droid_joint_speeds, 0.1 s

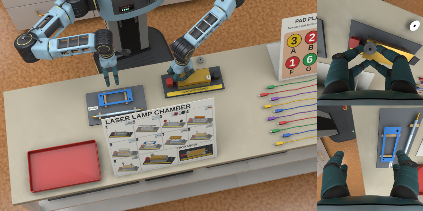R joints 99 62 -77 130 -74 103 -97, 348 -196 935, 1 0 -100, 98 -21 1, 112, tips 19 -66 131, 19 66 131, -19 66 131, -19 -66 131. L joints 110 27 -103 96 -73 85 162, 463 70 893, 0 0 -100, -10 99 0, 23, tips 19 19 131, 19 -20 131, -19 -7 127, -19 6 127. Torso joints 561. Base. Camera 1239 -310 2625, -36 13 -92, 36 93 -1

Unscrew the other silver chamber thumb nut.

[0.00, 0.00, 0.00, 0.00, 0.00, 0.00, 0.00, 0.00, 0.000, 0.000, 0.000, 0.000, 0.000, 0.000, 0.000, 0.000, 0.000, 0.000, 0.000, 0.000, -0.16, -0.11, 0.19, -0.11, -0.10, 0.12, -2.00, 0.74, 0.000, 0.028, 0.001, 0.000, -0.025, 0.001, 0.000, -0.026, 0.003, 0.000, 0.024, 0.003, 0.000, 0.000, 0.000, 0.00]
